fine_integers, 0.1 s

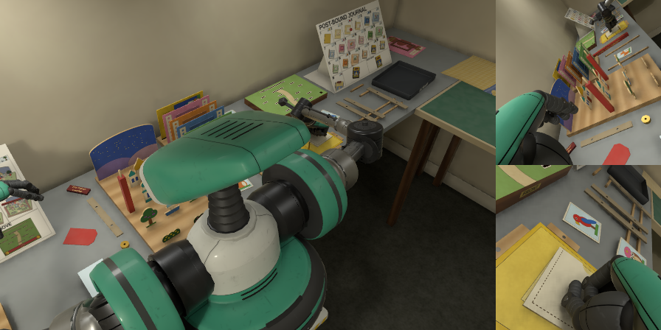R 434 -688 0, 0 1 -100, 6 -100 -1, 0, tips 35 65 102, 20 42 64, 5 40 64, -10 38 59, -22 37 55. L 485 291 260, 7 -26 -96, -23 94 -27, 96, tips 15 12 123, 21 -106 124, 4 -106 125, -13 -107 122, -28 -104 102. Base. Camera -331 274 992, 56 -47 -68, -65 -76 0
43426,-68818,-43,-31331,-990,34,0,3484,6544,10200,2040,4165,6400,523,4046,6394,-1008,3798,5915,-2179,3750,5487,48476,29111,26017,-3784,30572,-4132,9600,1503,1197,12309,2108,-10565,12424,401,-10619,12530,-1253,-10691,12154,-2813,-10436,10222,0,0,0

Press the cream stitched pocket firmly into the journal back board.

43394,-68786,-973,-31345,-989,3,0,3469,6562,10209,2032,4150,6446,523,4039,6405,-1021,3761,5909,-2154,3749,5482,48478,29133,26015,-3784,30573,-4134,9600,1501,1197,12309,2112,-10565,12424,401,-10618,12530,-1257,-10691,12154,-2817,-10435,10223,3,1,4
